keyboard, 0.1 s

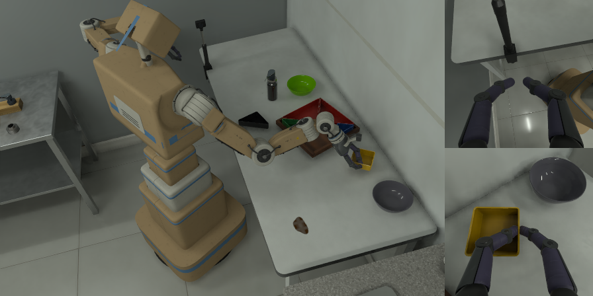R 406 1225 996, 58 76 -29, -44 0 -90, 0, tips 0 -7 145, 0 6 146. L -369 1170 1786, 61 79 5, 8 0 -100, 14, tips 0 15 147, 0 -15 147. Base. Camera 1290, -8 73 68, 99 11 0

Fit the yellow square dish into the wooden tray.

R> a7 r14 w13 q1
